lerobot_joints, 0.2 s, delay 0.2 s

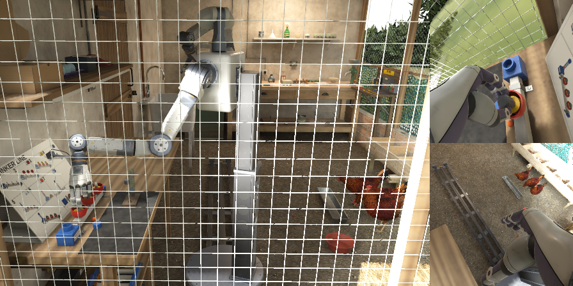R joints -17 142 51 139 -48 98 28, 300 -251 1350, 38 -8 -92, -61 -77 -18, 96, tips 15 -12 123, 21 106 124, 4 106 125, -13 107 122, -28 104 102. L joints 19 29 25 68 -21 -98 88, 402 664 953, 0 0 -100, 58 -82 0, 20, tips 15 -29 125, 24 -64 126, 7 -64 125, -10 -40 61, -21 -40 55. Torso joints 894. Base. Camera -456 1618 1571, 29 -91 -31, -95 -31 1
{"right_j1.pos": -17.5, "right_j2.pos": 141.8, "right_j3.pos": 50.7, "right_j4.pos": 139.1, "right_j5.pos": -48.3, "right_j6.pos": 98.5, "right_j7.pos": 27.7, "right_grip.pos": 100, "right_thumb_x.pos": 15.0, "right_thumb_y.pos": -12.1, "right_thumb_z.pos": 123.1, "right_index_x.pos": 21.1, "right_index_y.pos": 105.6, "right_index_z.pos": 124.2, "right_middle_x.pos": 4.0, "right_middle_y.pos": 106.3, "right_middle_z.pos": 125.3, "right_ring_x.pos": -12.5, "right_ring_y.pos": 106.7, "right_ring_z.pos": 121.6, "right_little_x.pos": -28.1, "right_little_y.pos": 104.4, "right_little_z.pos": 102.2, "left_j1.pos": 18.6, "left_j2.pos": 29.1, "left_j3.pos": 24.6, "left_j4.pos": 68.0, "left_j5.pos": -20.6, "left_j6.pos": -98.5, "left_j7.pos": 88.1, "left_grip.pos": 21, "left_thumb_x.pos": 15.2, "left_thumb_y.pos": -28.7, "left_thumb_z.pos": 124.7, "left_index_x.pos": 24.5, "left_index_y.pos": -63.6, "left_index_z.pos": 126.0, "left_middle_x.pos": 6.6, "left_middle_y.pos": -64.0, "left_middle_z.pos": 125.3, "left_ring_x.pos": -9.7, "left_ring_y.pos": -39.7, "left_ring_z.pos": 60.6, "left_little_x.pos": -20.8, "left_little_y.pos": -39.5, "left_little_z.pos": 55.0, "t1.pos": 894.4, "forward.pos": 0.0, "left.pos": 0.0, "turn_left.pos": 0.0}

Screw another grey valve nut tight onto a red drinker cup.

{"right_j1.pos": -17.6, "right_j2.pos": 141.7, "right_j3.pos": 50.6, "right_j4.pos": 139.1, "right_j5.pos": -48.4, "right_j6.pos": 98.4, "right_j7.pos": 27.6, "right_grip.pos": 100, "right_thumb_x.pos": 14.9, "right_thumb_y.pos": -12.0, "right_thumb_z.pos": 123.1, "right_index_x.pos": 21.1, "right_index_y.pos": 105.6, "right_index_z.pos": 124.3, "right_middle_x.pos": 3.9, "right_middle_y.pos": 106.3, "right_middle_z.pos": 125.3, "right_ring_x.pos": -12.6, "right_ring_y.pos": 106.7, "right_ring_z.pos": 121.6, "right_little_x.pos": -28.1, "right_little_y.pos": 104.3, "right_little_z.pos": 102.2, "left_j1.pos": -0.2, "left_j2.pos": 33.6, "left_j3.pos": 25.7, "left_j4.pos": 84.2, "left_j5.pos": -0.5, "left_j6.pos": -78.4, "left_j7.pos": 58.1, "left_grip.pos": 5, "left_thumb_x.pos": 16.6, "left_thumb_y.pos": -43.9, "left_thumb_z.pos": 119.6, "left_index_x.pos": 22.5, "left_index_y.pos": -54.7, "left_index_z.pos": 123.0, "left_middle_x.pos": 5.6, "left_middle_y.pos": -57.0, "left_middle_z.pos": 122.3, "left_ring_x.pos": -9.6, "left_ring_y.pos": -40.6, "left_ring_z.pos": 56.9, "left_little_x.pos": -21.1, "left_little_y.pos": -40.5, "left_little_z.pos": 52.3, "t1.pos": 894.7, "forward.pos": 0.0, "left.pos": 0.1, "turn_left.pos": 0.0}
